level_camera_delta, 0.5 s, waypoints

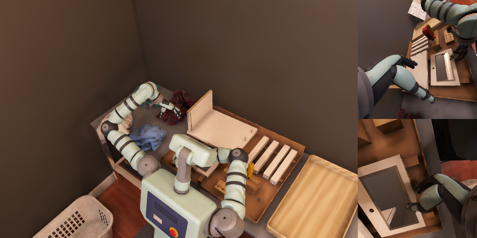R -51 1298 975, 24 50 83, -14 87 -48, 35, tips 12 15 104, 18 63 105, 3 63 105. L -146 1049 1121, -1 100 0, -99 -1 10, 81, tips 13 11 103, 18 -89 104, 4 -90 105. Base. Camera 1373, -6 69 72, 100 9 0

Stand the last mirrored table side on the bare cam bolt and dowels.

R501529509500500500501t498500500m500501500 L500500500t500500500i500500500m500500500 B500500500
